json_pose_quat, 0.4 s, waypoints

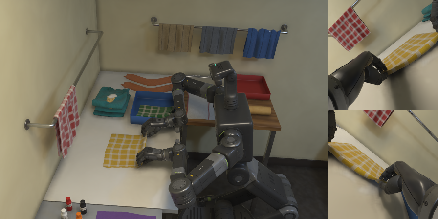R 478 -95 30, 54 8 -84, 83 12 55, 1, tips 16 40 123, 21 55 125, 4 58 125, -13 58 121, -28 57 110. L 477 124 30, 55 -7 -83, -83 11 -55, 1, tips 16 -39 123, 21 -55 125, 4 -55 125, -13 -52 122, -28 -54 110. Base. Camera 338 1476 1246, 2 -83 -55, -100 -6 4
{"right": {"position": [0.478, -0.095, 0.030], "rotation": [0.185, 0.627, 0.725, 0.216], "gripper": 0.001, "thumb": [0.016, 0.040, 0.123], "index": [0.021, 0.055, 0.125], "middle": [0.004, 0.058, 0.125], "ring": [-0.013, 0.058, 0.121], "little": [-0.028, 0.057, 0.110]}, "left": {"position": [0.477, 0.124, 0.030], "rotation": [0.191, -0.633, 0.719, -0.215], "gripper": 0.001, "thumb": [0.016, -0.039, 0.123], "index": [0.021, -0.055, 0.125], "middle": [0.004, -0.055, 0.125], "ring": [-0.013, -0.052, 0.122], "little": [-0.028, -0.054, 0.110]}, "base": [0.000, 0.000, 0.000]}

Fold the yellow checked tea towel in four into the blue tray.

{"right": {"position": [0.465, -0.095, 0.032], "rotation": [0.116, 0.642, 0.746, 0.134], "gripper": 0.032, "thumb": [0.015, 0.023, 0.124], "index": [0.021, 0.070, 0.125], "middle": [0.004, 0.070, 0.125], "ring": [-0.013, 0.070, 0.122], "little": [-0.027, 0.073, 0.110]}, "left": {"position": [0.464, 0.124, 0.031], "rotation": [0.118, -0.648, 0.741, -0.132], "gripper": 0.033, "thumb": [0.015, -0.023, 0.124], "index": [0.021, -0.071, 0.125], "middle": [0.004, -0.070, 0.125], "ring": [-0.012, -0.071, 0.121], "little": [-0.028, -0.072, 0.109]}}
